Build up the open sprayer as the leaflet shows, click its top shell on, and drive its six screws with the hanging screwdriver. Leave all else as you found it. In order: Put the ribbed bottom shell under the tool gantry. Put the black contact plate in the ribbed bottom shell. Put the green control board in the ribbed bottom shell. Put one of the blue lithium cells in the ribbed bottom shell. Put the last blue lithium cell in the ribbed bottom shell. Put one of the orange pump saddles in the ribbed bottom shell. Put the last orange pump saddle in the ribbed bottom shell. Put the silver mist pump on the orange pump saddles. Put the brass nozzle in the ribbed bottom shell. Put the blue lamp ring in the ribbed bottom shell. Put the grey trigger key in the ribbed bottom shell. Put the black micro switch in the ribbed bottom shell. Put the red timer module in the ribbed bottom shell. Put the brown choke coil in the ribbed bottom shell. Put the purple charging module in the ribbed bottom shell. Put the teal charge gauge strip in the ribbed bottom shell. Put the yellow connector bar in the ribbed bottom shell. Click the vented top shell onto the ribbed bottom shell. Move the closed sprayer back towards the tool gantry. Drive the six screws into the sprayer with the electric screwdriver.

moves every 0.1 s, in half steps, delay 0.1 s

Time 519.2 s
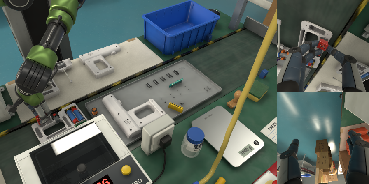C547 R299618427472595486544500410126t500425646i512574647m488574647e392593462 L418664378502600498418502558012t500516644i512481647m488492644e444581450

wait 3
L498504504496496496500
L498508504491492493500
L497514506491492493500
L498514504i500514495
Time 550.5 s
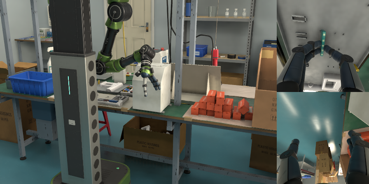C517 R519633688526595484553500585126t500425646i512574647m488574647e441608747 L384674893499600496540504591004t500510644i512489646m488489647e373614793

L527426486500520500500
L554426471500540500500
L578446458501554498500
L590468453499562497500
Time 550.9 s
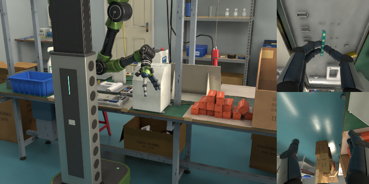C517 R519633688526595484553500585126t500425646i512574647m488574647e441608747 L390662890498600497553503585003t500510644i512489647m488489647e374614792

L593488452500564496500
L592496453500564496500
L586500455500564496500
L584502456499564497500
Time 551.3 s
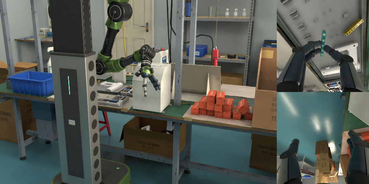C517 R520633688526595484553500585126t500425646i512574647m488574647e441608747 L408660881499600498584502554003t500510644i512489647m488489647e375614789

L579502456499564497500
L578500458501564498500
L575500461502564496500
L574500463502564496500
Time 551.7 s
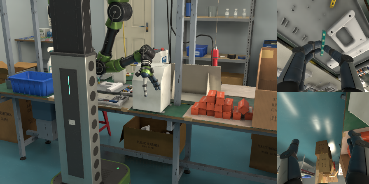C517 R520633688526595484553500585126t500425646i512574647m488574647e441608747 L420660875498600499597502523003t500510644i512489647m488489647e377614790

L572500462499564497500
L572500462499564497500
L570500461499564497500
L571500464501562498500
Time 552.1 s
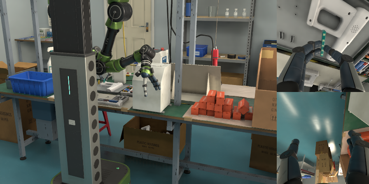C517 R520633688526595484553500585126t500425646i512574647m488574647e441608747 L433661868499600500599501484003t500510644i512489647m488489647e380614793

L570500461501562498500
L571500464501564498500
L569500463500564500500
L571500464500564500500
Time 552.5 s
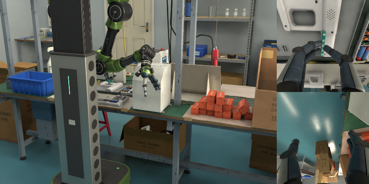C517 R520633688526595484553500585126t500425646i512574647m488574647e441608747 L447661861500600501582501443003t500510644i512489647m488489647e386612798

L572500462500564500500
L573500460501564498500
L575500461501562498500
L575500461501562498500
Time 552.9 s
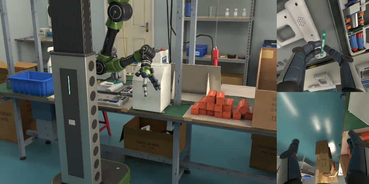C517 R520633688526595484553500585126t500425646i512574647m488574647e441608748 L460661854500600502555501416003t500510644i512489647m488489647e394609802

L577500460502564501500t500493497i500509496m500509496
L579500456502564501500
L587500454506562496500
L591500451508562493500
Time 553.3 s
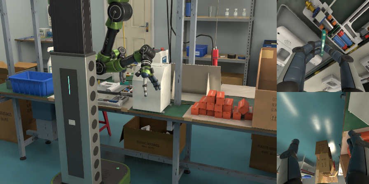C517 R520633688526595484553500585126t500425646i512574647m488574647e441608748 L472662848501600503524502403003t500510644i512489646m488489646e402606805

L596500449510562494500
L596502449508560497500
L584506456503552504500
L569508464496544507500
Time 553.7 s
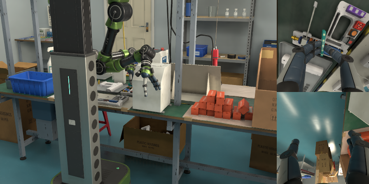C517 R520633688526595484553500585126t500425646i512574647m488574647e441608748 L491663838505600507483507402003t500510644i512489646m488489646e419598806

L551510474496534509500
L538512481497526505500
L522510486498516504500
hold
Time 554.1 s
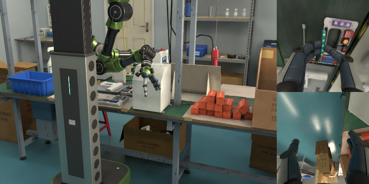C517 R520633688526595484553500585126t500425646i512574647m488574647e441608748 L498665834501600504467504406003t500510644i512489646m488489646e429590808

hold
hold
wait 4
Lt500494498
hold
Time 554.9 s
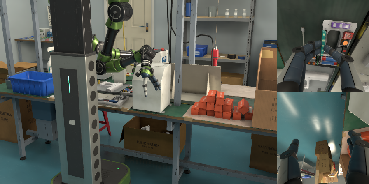C517 R520633688526595484553500585126t500425646i512574647m488574647e441608748 L499665834501600504465504406003t500510644i512489646m488489646e431587808

hold
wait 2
L496498500
hold
hold
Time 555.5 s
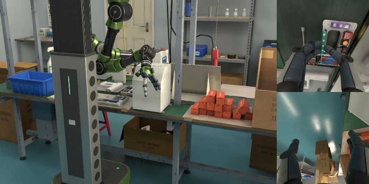C517 R520633688526595484553500585126t500425646i512574647m488574647e441608748 L499665834501600504465504406003t500510645i512490646m488489646e431587808

hold
hold
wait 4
L496496498502514496500
L496496498506528492500
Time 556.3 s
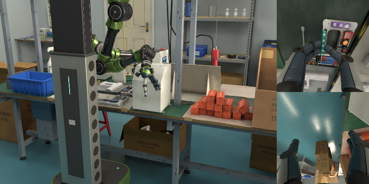C517 R520633688526595484553500585126t500425646i512574647m488574647e441608748 L499665834501600504463504407003t500510645i512490646m488489646e431588808

L496496498514536485500
L495496496520534477500
L494496495524538474500
L493494496526546475500
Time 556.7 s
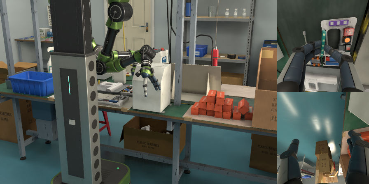C517 R520633688526595484553500585126t500425646i512574647m488574647e441608748 L499665834515598512445518418003t500510645i512490646m488489646e424596803

L496494498524554483500
L496496498523558489500
L499498497522560495500
L499498497520560501500
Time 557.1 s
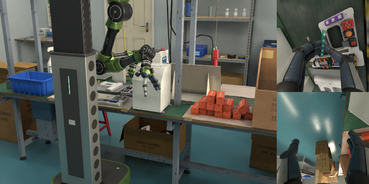C517 R520633688526595484553500585126t500425646i512574647m488574647e441608747 L499664834528594518427533441003t500510645i512490646m488489646e419600798

L501496498517560506500
L501496498515560510500
L501498498513560515500
L501498498511560519500
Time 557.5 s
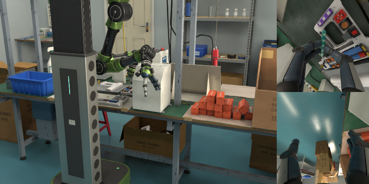C517 R520633688526595484553500585126t500425646i512574647m488574647e441608747 L499664834531594516410535475003t500510645i512490646m488489646e418601796

L503498499508558524500
L503498499506556529500
L504498497501550534500
L503498499499542538500
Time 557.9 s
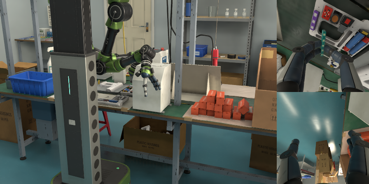C517 R520633688526595484553500585126t500425646i512574647m488574647e441608747 L500664834522597511403521510003t500510645i512490646m488489646e423598796

L503498499496538536500
L503496499497540530500
L503496499499546520500
L501498498501554512500
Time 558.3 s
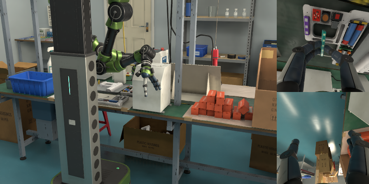C517 R520633688526595484553500585126t500425646i512574647m488574647e441608748 L500664834503600506407500538003t500510645i512490646m488489646e435588797

L499500497504560506500
L499500497503564504500
L499500497503564504500
L501500498503564504500
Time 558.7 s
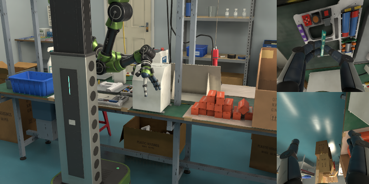C517 R520633688526595484553500585126t500425646i512574647m488574647e441608748 L501664833501600506424497565003t500510645i512490646m488489646e433591795

L502500496503564504500
L502502496503564504500t500494498i500510495m500509496
L501500498503564504500
L501500498503562504500
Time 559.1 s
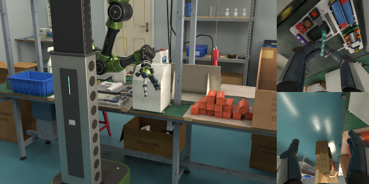C517 R520633688526595484553500585126t500425646i512574647m488574647e441608747 L501664833501600507455494589003t500510645i512490646m488490646e427597791

L501500498503562504500
L499502497503564504500
L501502498503564504500
L501502498503564504500
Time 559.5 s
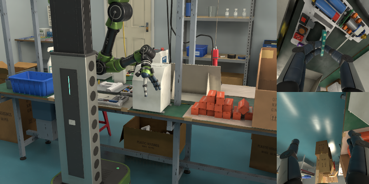C517 R520633688526595484553500585126t500425646i512574647m488574647e441608747 L502665833501600508493492599003t500510645i512490646m488490646e420601789

L501502498503564504500
L501500498503560504500
L501500498502542501500
L498500499502520501500
